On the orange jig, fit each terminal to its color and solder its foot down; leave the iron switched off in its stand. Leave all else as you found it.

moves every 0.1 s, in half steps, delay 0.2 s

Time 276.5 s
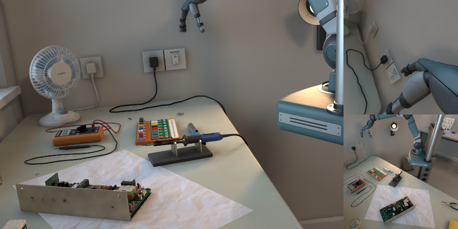C516 R514534654499600500441500581096t515488623i521606624m504606625e586471562

hold
R498504500504498501500
R496510499510494503500
R490518499520488505500
R484526496531482508500
R482534496539480509500
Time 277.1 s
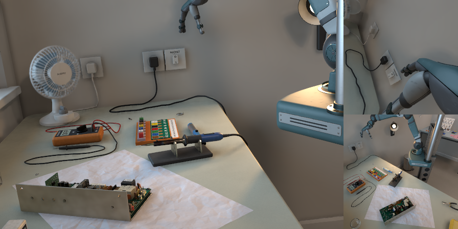C516 R513535654499600503440497580096t515488623i521606624m504606625e587470562

R482536496543480510500
R480538497543482510500
R480538497543484510500
R480540497545484508500
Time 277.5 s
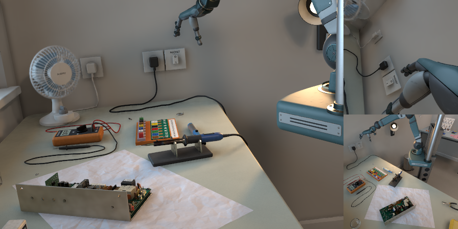C516 R509543655489594533429469563096t515488623i521606624m504606625e589468558

R478540495545486508500
R478540497545488510500
R480540499545490510500
R480540499545492508500
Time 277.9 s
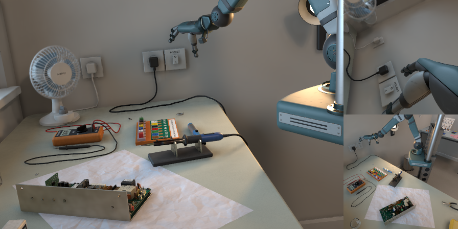C516 R504551655479577561426447541096t515488623i521606624m504606625e585470560

R478538499545494508500
R482532500537496507500
R488524500526498505500
R494512499514500504500
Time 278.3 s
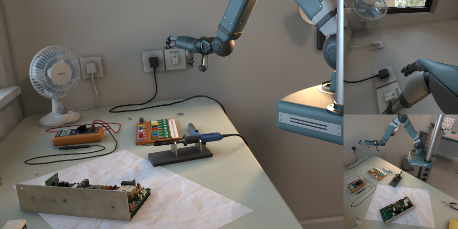C516 R500559655471551581427433516096t515488623i521606624m504606625e576478569

hold
hold
R500500500500500500500
Rt507504501i500503499m500501500
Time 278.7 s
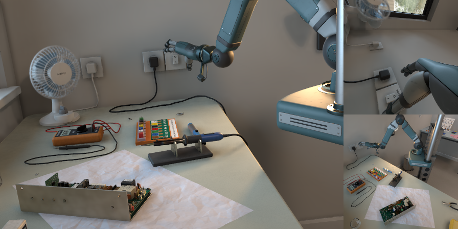C516 R498561656470543585429431510096t515488623i521606624m504606625e571483573

Rt537527501i501509496m500509499
Rt558557487i503525486m500526493
Rt551582467i505530479m500534486
Rt511589453i505530475m500530484
Rt486563463i503516484m500519487
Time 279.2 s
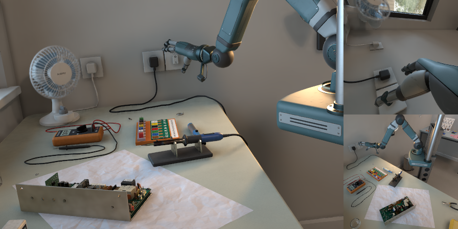C516 R498561656470543585429431510090t551511624i522615620m504617624e571483573

Ri501506494m500510492
Rt488510495i499499501m500503497
Rt495495505i493476518m500474515
Rt492480511i491442526m500426515
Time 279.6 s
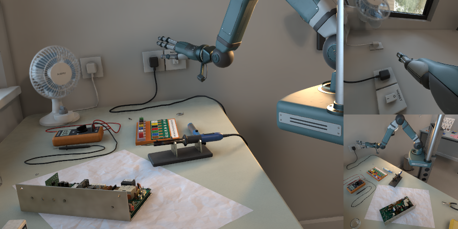C516 R498561656470543585429431510031t564598578i526640602m504649607e571483573

Rt482465511i493422519m502402480
Rt471456501i497439506m502426456
Rt471462494m503466459
Rt481478492m501493482
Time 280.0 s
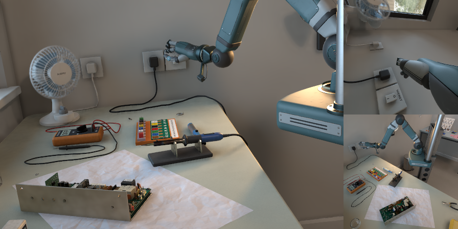C516 R498561656470543585429431510000t551583588i517585629m503577620e571483573

Rt491490497i500495499m500498493
Rt496497498m500499494
R501504508t497497499i500497499
R499510520500502500500i500496499m500500498
